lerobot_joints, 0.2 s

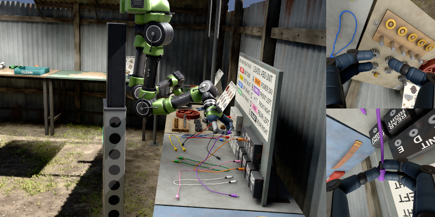R joints 34 -14 131 -40 -91 -65, 372 -509 286, 53 -42 -74, 75 63 19, 4, tips 0 -9 125, 12 11 130, -12 12 130. L joints 26 -16 123 -35 -83 -103, 371 419 193, 26 5 -97, -18 98 0, 24, tips 0 21 129, 12 -20 130, -12 -20 131. Torso joints 821. Base. Camera -218 -1927 766, 19 95 -24, 98 -18 5
{"right_j1.pos": 33.5, "right_j2.pos": -13.5, "right_j3.pos": 131.0, "right_j4.pos": -40.4, "right_j5.pos": -90.9, "right_j6.pos": -64.9, "right_grip.pos": 3, "right_thumb_x.pos": 0.0, "right_thumb_y.pos": -9.3, "right_thumb_z.pos": 125.3, "right_index_x.pos": 11.5, "right_index_y.pos": 11.4, "right_index_z.pos": 129.7, "right_middle_x.pos": -11.5, "right_middle_y.pos": 12.2, "right_middle_z.pos": 130.0, "left_j1.pos": 25.7, "left_j2.pos": -15.9, "left_j3.pos": 123.3, "left_j4.pos": -34.9, "left_j5.pos": -82.5, "left_j6.pos": -103.2, "left_grip.pos": 19, "left_thumb_x.pos": 0.0, "left_thumb_y.pos": 21.2, "left_thumb_z.pos": 129.1, "left_index_x.pos": 11.5, "left_index_y.pos": -19.9, "left_index_z.pos": 130.3, "left_middle_x.pos": -11.5, "left_middle_y.pos": -20.2, "left_middle_z.pos": 130.8, "t1.pos": 821.1, "forward.pos": 0.0, "left.pos": 0.0, "turn_left.pos": 0.0}

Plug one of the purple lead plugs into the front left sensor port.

{"right_j1.pos": 22.8, "right_j2.pos": -19.4, "right_j3.pos": 137.2, "right_j4.pos": -40.1, "right_j5.pos": -91.1, "right_j6.pos": -64.6, "right_grip.pos": 0, "right_thumb_x.pos": 0.0, "right_thumb_y.pos": 4.4, "right_thumb_z.pos": 116.4, "right_index_x.pos": 11.5, "right_index_y.pos": -2.2, "right_index_z.pos": 121.5, "right_middle_x.pos": -11.5, "right_middle_y.pos": -2.1, "right_middle_z.pos": 121.5, "left_j1.pos": 25.7, "left_j2.pos": -16.0, "left_j3.pos": 123.3, "left_j4.pos": -34.8, "left_j5.pos": -82.5, "left_j6.pos": -103.2, "left_grip.pos": 20, "left_thumb_x.pos": 0.0, "left_thumb_y.pos": 21.6, "left_thumb_z.pos": 128.4, "left_index_x.pos": 11.5, "left_index_y.pos": -20.5, "left_index_z.pos": 130.5, "left_middle_x.pos": -11.5, "left_middle_y.pos": -20.3, "left_middle_z.pos": 130.7, "t1.pos": 821.1, "forward.pos": 0.0, "left.pos": 0.0, "turn_left.pos": 0.0}
